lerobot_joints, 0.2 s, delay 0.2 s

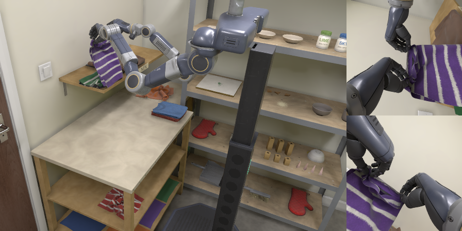R joints -14 46 9 80 -3 -38 -10, 742 -118 1376, 77 1 -64, 64 15 76, 0, tips 15 42 122, 21 56 125, 4 55 124, -13 53 122, -27 54 109. L joints 7 63 -35 64 44 -45 -49, 742 4 1364, 74 -4 -67, -31 86 -40, 2, tips 17 -40 123, 21 -57 126, 4 -57 125, -13 -51 122, -28 -53 109. Torso joints 843. Base. Camera -222 1259 1837, 31 -80 -50, -91 -40 7
{"right_j1.pos": -13.8, "right_j2.pos": 45.5, "right_j3.pos": 9.3, "right_j4.pos": 79.9, "right_j5.pos": -3.3, "right_j6.pos": -38.0, "right_j7.pos": -10.1, "right_grip.pos": 0, "right_thumb_x.pos": 15.3, "right_thumb_y.pos": 42.2, "right_thumb_z.pos": 122.2, "right_index_x.pos": 20.5, "right_index_y.pos": 56.3, "right_index_z.pos": 124.9, "right_middle_x.pos": 4.2, "right_middle_y.pos": 55.4, "right_middle_z.pos": 124.4, "right_ring_x.pos": -12.8, "right_ring_y.pos": 52.9, "right_ring_z.pos": 121.9, "right_little_x.pos": -27.3, "right_little_y.pos": 54.3, "right_little_z.pos": 109.4, "left_j1.pos": 6.6, "left_j2.pos": 63.2, "left_j3.pos": -34.6, "left_j4.pos": 64.4, "left_j5.pos": 43.5, "left_j6.pos": -45.2, "left_j7.pos": -49.0, "left_grip.pos": 3, "left_thumb_x.pos": 16.8, "left_thumb_y.pos": -39.7, "left_thumb_z.pos": 123.3, "left_index_x.pos": 20.9, "left_index_y.pos": -57.1, "left_index_z.pos": 125.5, "left_middle_x.pos": 3.5, "left_middle_y.pos": -57.1, "left_middle_z.pos": 125.0, "left_ring_x.pos": -12.6, "left_ring_y.pos": -51.3, "left_ring_z.pos": 122.0, "left_little_x.pos": -27.6, "left_little_y.pos": -53.1, "left_little_z.pos": 109.3, "t1.pos": 843.0, "forward.pos": 0.0, "left.pos": 0.0, "turn_left.pos": 0.0}

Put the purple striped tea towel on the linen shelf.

{"right_j1.pos": -12.8, "right_j2.pos": 48.8, "right_j3.pos": 9.1, "right_j4.pos": 71.2, "right_j5.pos": -3.0, "right_j6.pos": -32.6, "right_j7.pos": -10.4, "right_grip.pos": 0, "right_thumb_x.pos": 16.5, "right_thumb_y.pos": 47.6, "right_thumb_z.pos": 120.2, "right_index_x.pos": 21.1, "right_index_y.pos": 51.9, "right_index_z.pos": 122.8, "right_middle_x.pos": 4.2, "right_middle_y.pos": 54.8, "right_middle_z.pos": 124.2, "right_ring_x.pos": -12.7, "right_ring_y.pos": 53.1, "right_ring_z.pos": 121.7, "right_little_x.pos": -27.2, "right_little_y.pos": 54.3, "right_little_z.pos": 109.4, "left_j1.pos": 4.6, "left_j2.pos": 66.0, "left_j3.pos": -33.7, "left_j4.pos": 54.5, "left_j5.pos": 48.7, "left_j6.pos": -40.6, "left_j7.pos": -55.9, "left_grip.pos": 0, "left_thumb_x.pos": 16.4, "left_thumb_y.pos": -48.1, "left_thumb_z.pos": 120.4, "left_index_x.pos": 21.0, "left_index_y.pos": -51.0, "left_index_z.pos": 123.5, "left_middle_x.pos": 4.0, "left_middle_y.pos": -54.3, "left_middle_z.pos": 124.2, "left_ring_x.pos": -12.6, "left_ring_y.pos": -51.2, "left_ring_z.pos": 122.0, "left_little_x.pos": -27.5, "left_little_y.pos": -53.6, "left_little_z.pos": 109.3, "t1.pos": 842.9, "forward.pos": 0.1, "left.pos": 0.0, "turn_left.pos": 0.0}
